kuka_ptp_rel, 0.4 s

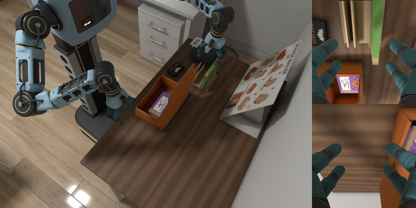R joints 31 45 -35 124 48 -104 -45, 447 -203 966, 26 1 -97, -7 100 -1, 61, tips 19 -39 131, 19 38 131, -19 38 131, -19 -38 131. L joints 68 42 -60 76 71 -101 -149, 557 279 984, -2 -1 -100, 100 5 -2, 70, tips 18 43 131, 19 -43 131, -19 -43 131, -19 43 131. Torso joints 744. Base. Camera 828 -501 1776, -32 43 -84, 79 62 1

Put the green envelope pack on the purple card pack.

R: PTP_REL {A1 -0.04, A2 0.04, A3 0.02, A4 0.10, A5 0.01, A6 -0.02, A7 0.04}
R: GRIP(60.3)
L: PTP_REL {A1 0.42, A2 -0.99, A3 -0.04, A4 -2.66, A5 -0.52, A6 0.47, A7 -1.60}
L: GRIP(69.5)
